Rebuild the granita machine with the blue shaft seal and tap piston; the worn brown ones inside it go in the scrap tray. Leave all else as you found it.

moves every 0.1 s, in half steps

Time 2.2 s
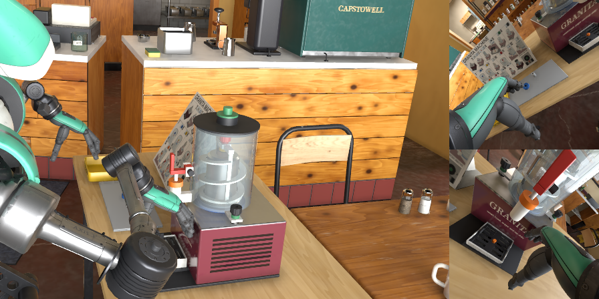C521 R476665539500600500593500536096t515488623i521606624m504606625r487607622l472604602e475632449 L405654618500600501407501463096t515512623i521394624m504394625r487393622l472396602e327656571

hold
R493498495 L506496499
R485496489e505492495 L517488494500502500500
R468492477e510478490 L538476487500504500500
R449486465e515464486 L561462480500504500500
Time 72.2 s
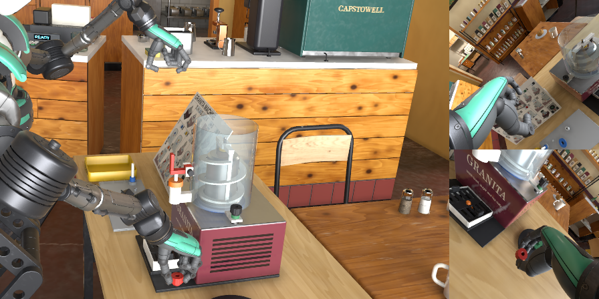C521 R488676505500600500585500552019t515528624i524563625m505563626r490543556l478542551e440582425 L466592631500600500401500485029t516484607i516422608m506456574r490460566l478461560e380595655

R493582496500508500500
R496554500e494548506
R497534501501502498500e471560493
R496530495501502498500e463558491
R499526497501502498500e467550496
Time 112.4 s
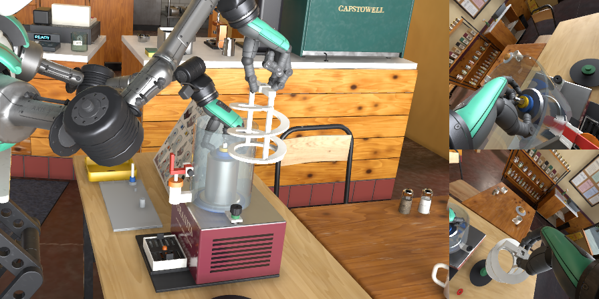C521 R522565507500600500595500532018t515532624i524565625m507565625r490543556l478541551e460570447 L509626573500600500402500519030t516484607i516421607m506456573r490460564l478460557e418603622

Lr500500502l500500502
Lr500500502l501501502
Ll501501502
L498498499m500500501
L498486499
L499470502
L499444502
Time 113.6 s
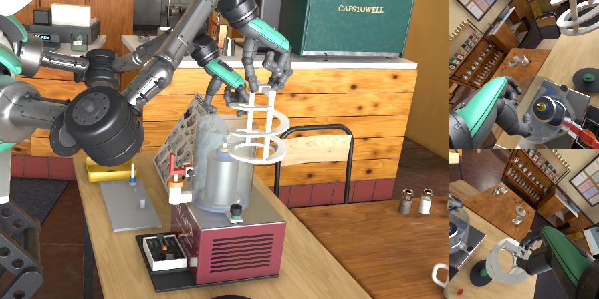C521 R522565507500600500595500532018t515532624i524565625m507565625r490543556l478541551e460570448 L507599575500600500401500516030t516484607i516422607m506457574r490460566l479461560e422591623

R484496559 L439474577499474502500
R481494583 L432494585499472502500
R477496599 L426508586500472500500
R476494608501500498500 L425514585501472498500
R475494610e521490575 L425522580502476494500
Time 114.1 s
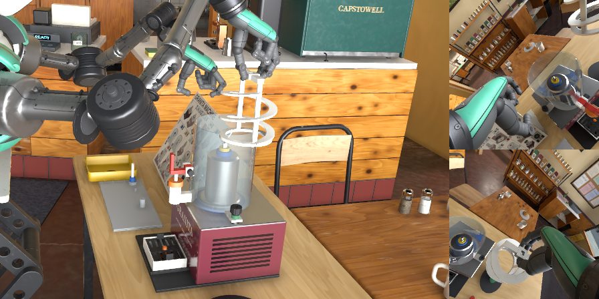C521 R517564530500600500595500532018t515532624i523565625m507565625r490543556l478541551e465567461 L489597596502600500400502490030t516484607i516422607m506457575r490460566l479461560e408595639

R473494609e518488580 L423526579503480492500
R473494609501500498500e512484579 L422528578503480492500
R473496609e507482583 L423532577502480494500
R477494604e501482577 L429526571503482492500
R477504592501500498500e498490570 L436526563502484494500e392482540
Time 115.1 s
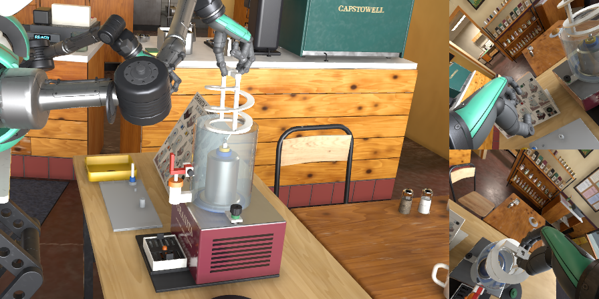C521 R509574568502600501595498532018t515532624i523565625m507565625r490543556l478541551e469568487 L462607623513599504406514467030t516484607i516422607m506457575r490460566l479461560e367594658

R500558500
R500558500
R498558499
R498556499
R498558499e498538492
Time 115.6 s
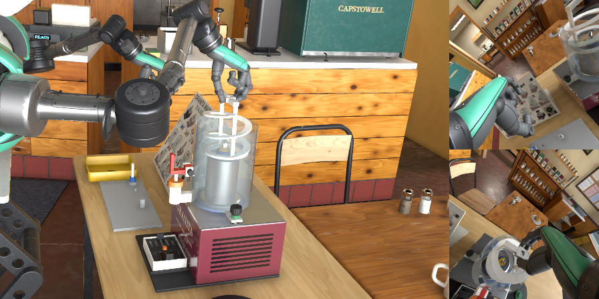C521 R509590568502600501595498532018t515532624i523565625m507565625r490543556l478541551e469576483 L462607623513599504406514467030t516484607i516422607m506457575r490460566l479461560e367594658

R501558498e498534489
R500558500e497528486
R500558500e496530488
R497556501
R498546499
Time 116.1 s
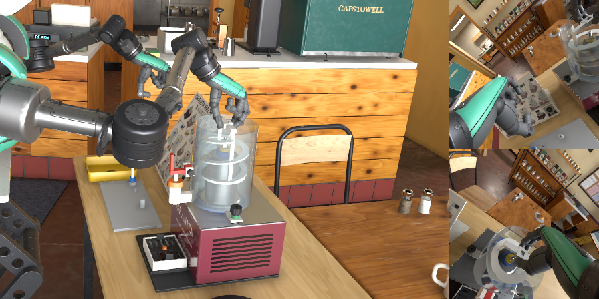C521 R509606568502600501595498532018t515532624i523565625m507565625r490543556l478541551e468585480 L462607623513599504406514467030t516484607i516422607m506457575r490460566l479461560e367594658

R500534500
R501516498
hold
hold
hold
R499498502
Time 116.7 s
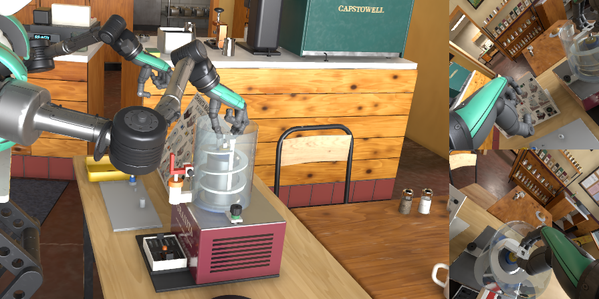C521 R509611568502600501595498532018t515532624i523565625m507565625r490543556l478541551e468587479 L462607623513599504406514467030t516484607i516422607m506457575r490460566l479461560e367594658

hold
hold
hold
R498504499
R497508498
R498512499
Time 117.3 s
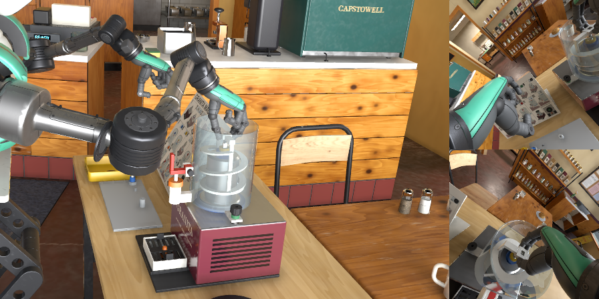C521 R509612568502600501595498532018t515532624i523565625m507565625r490543556l478541551e468587479 L462607623513599504406514467030t516484607i516422607m506457575r490460566l479461560e367594658

R499512502
R500514500
R498512499
R498512499
R500514500
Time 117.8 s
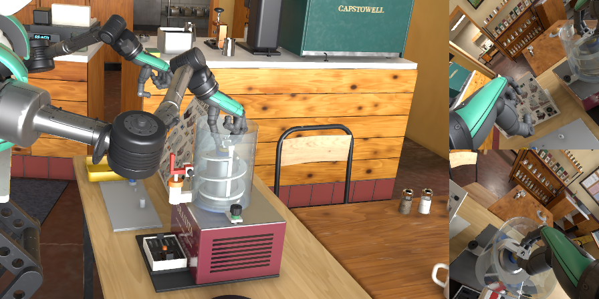C521 R509616568502600501595498532018t515532624i523565625m507565625r490543556l478541551e467589478 L462607623513599504406514467030t516484607i516422607m506457575r490460566l479461560e367594658

R500512500
R498508499
hold
hold
Rt504524490i498487496m498487494
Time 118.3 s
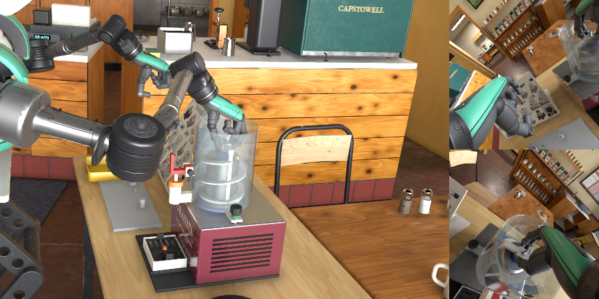C521 R509618568502600501595498532018t515532624i523565625m507565625r490543556l478541551e467589478 L462607623513599504406514467030t516484607i516422607m506457575r490460566l479461560e367594658

hold
hold
hold
hold
Rt501512496i500493498m500494497
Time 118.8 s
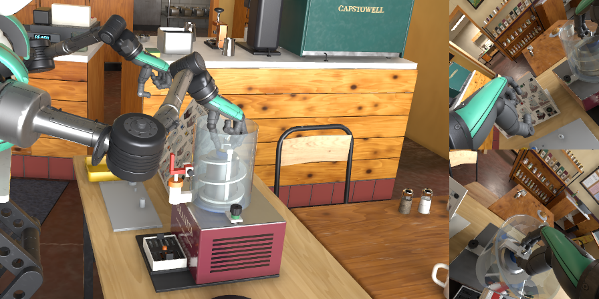C521 R509618568502600501595498532018t516532624i523566626m506565625r490543556l478541551e467589478 L462607623513599504406514467030t516484607i516422607m506457575r490460566l479461560e367594658

Rt499500500i500499500m500499500
Rt500499500i500501500m500501500
Rt500499500i499501500m500501500
R498500499t500498500i500502500m500502500
Rt500498500i500502500m500502500
R500500500t500490500i500508499m500509499r500499504l500499503
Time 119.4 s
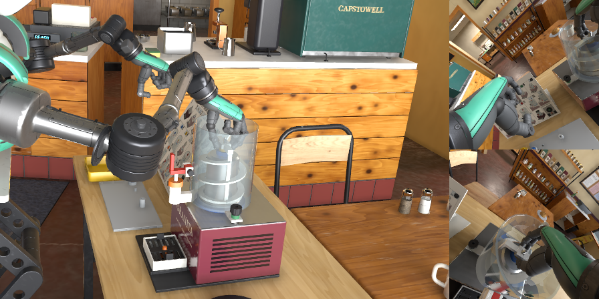C521 R509618568502600501595498532024t516529624i523569626m506568625r490543556l478541551e467589478 L462607623513599504406514467030t516484607i516422607m506457575r490460566l479461560e367594658

Rm500508500
Ri501504500m500504500r500498507l501498506
Rl501499503
R500492500r500500503
R500480500i500499500r500500502l500500502
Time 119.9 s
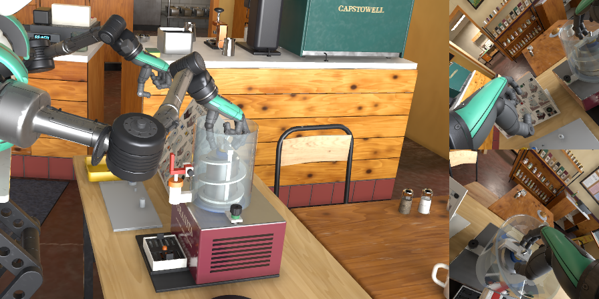C521 R509618568502600501595498532040t515520624i524575626m506575625r490541563l479539556e467589478 L462607623513599504406514467030t516484607i516422607m506457575r490460566l479461560e367594658

R500458500r500500502l500499502
R500430500m501500500r500500502l500499502
R498410492r500500502l500500502
R494404480500498500500
R487426454e501478472
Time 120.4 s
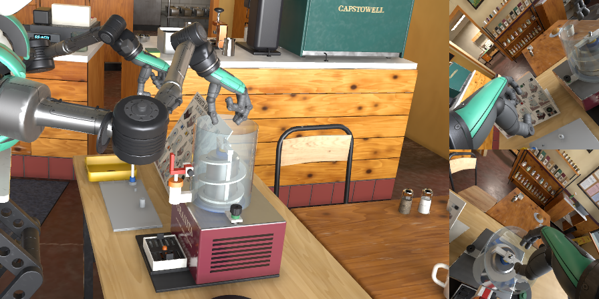C521 R508599566502600501595498532039t516520624i524574625m507575625r490541566l478539559e469581479 L462607624513599504406514467030t516484607i516422607m506457575r490460566l479461560e367594658

R479466421499496502500
R475500398498494503500l501500500
R473510390501494503500
R472514392501494503500
R471514394498494503500
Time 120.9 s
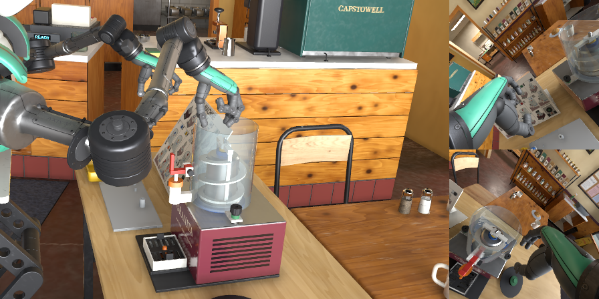C521 R502596541501600502593498537039t516520624i524574625m507575625r490541566l479539559e463583455 L462607623513599504406514467030t516484607i516422607m506457575r490460566l479461560e367594658

R470522395498494503500
R472534399498494503500
R474552407499494502500
R475570420499494502500
R477588440
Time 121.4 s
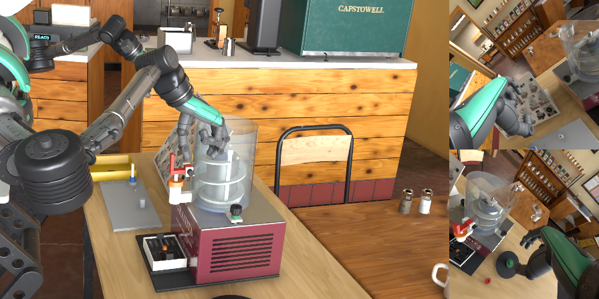C521 R495605518501600501591499541039t516520624i524574625m507575625r490541566l479539559e444582428 L462607623513599504406514467030t516484607i516422607m506457575r490460566l479461560e367594658

R483598460499496502500
R486606477
R489608484502496501500
R489608488
R489608488500498500500
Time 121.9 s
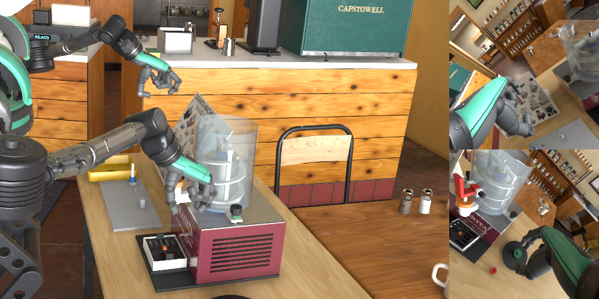C521 R491633509500600500589500545039t516520624i524574625m507575625r490541566l479539559e433582420 L462607623513599504406514467030t516484607i516422607m506457575r490460566l479461560e367594658

R489608488500498500500
R490608489500496500500
R490608489
R490608489501496498500
R490604489
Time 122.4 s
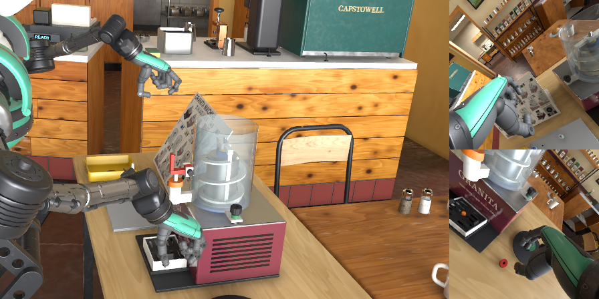C521 R488665505499600500588501548039t516520624i524574625m507575625r490541566l479539559e432589421 L462607623513599504406514467030t516484607i516422607m506457575r490460566l479461560e367594658

R489596491500498500500
R491578492500498500500
R494552494
R498526496
R498508499
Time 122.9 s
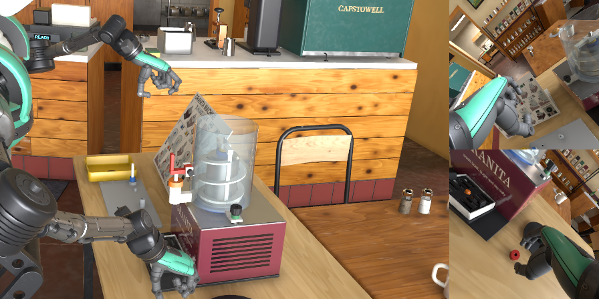C521 R486683504499600500587500549039t516520624i524574625m507575625r490541566l479539559e432596423 L462607623513599504406514467030t516484607i516422607m506457575r490460566l479461560e367594658

hold
R500500500
hold
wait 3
R502510501
R503520502
